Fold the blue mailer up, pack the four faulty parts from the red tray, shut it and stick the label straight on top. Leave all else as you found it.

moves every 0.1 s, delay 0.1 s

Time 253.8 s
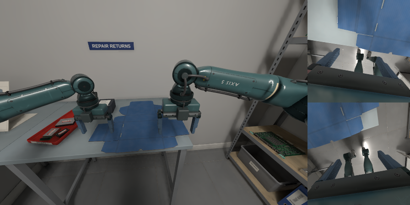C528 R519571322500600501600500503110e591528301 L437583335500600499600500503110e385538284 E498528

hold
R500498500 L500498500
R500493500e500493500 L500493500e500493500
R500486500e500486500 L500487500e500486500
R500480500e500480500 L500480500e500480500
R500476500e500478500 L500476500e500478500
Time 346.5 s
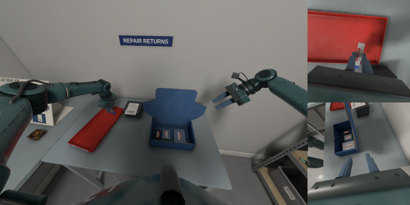C540 R579592353434575507511500599040e617555274 L422628378488599507545500589017e405547309 E507540

L558489460499493500500
L559491459499492499500e506489503
L560492458500492499500e511490506
L559492459499492500500e518491509
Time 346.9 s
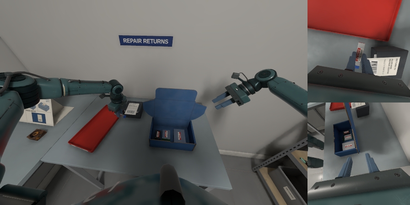C540 R579592353434575507511501599040e617555274 L449622359487599505534500594017e405539309 E507540

L560492461499492500500e525494512
L562493464499492500500e533495514
L565494471500493499500e541497515
L567497478500494499500e549503515
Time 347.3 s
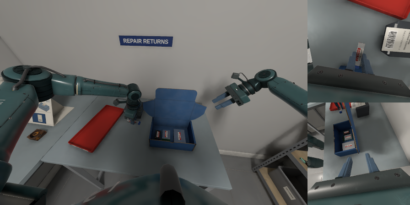C540 R579592353434575507511500599040e617555274 L471619346486599504525500597017e414537313 E507540

L569499485499495500500e556505513
L570500490499496500500e562507509
L571501493500497499500e563510504
Re500500500 L571501494501497499500e564511498
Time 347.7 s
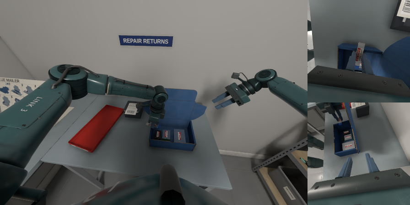C540 R579592353434575507511500599040e617554274 L500619340486599502518501598017e437538319 E507540

L571501494501496499500e568512492
L569501494501496500500e569514485
L557501496500497500500e558513482
L542500497e543507482
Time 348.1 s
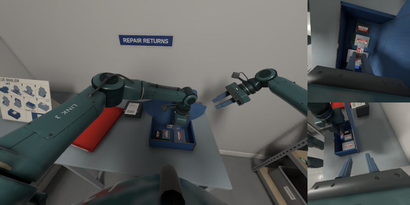C540 R579592353434575507511500599040e617555274 L529619338486599501513501599017e465544315 E507540

L521501500501499499500e521503490
L507500501e507501497
hold
hold
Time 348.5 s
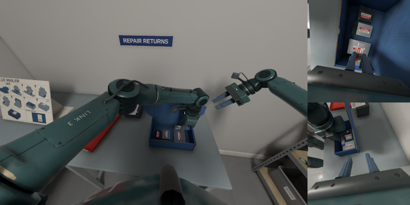C540 R579592353434575507511500599040e617555274 L537619337486599502511500599017e477546311 E507540

hold
hold
L500507500
L500515500
L500527500
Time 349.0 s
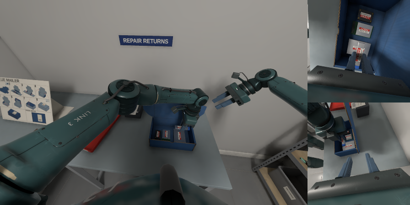C540 R579592353434575507511500599040e617555274 L537621337486599502511500599017e477546311 E507540

L500534500
L500536500
L500532500
L500523500500500500500
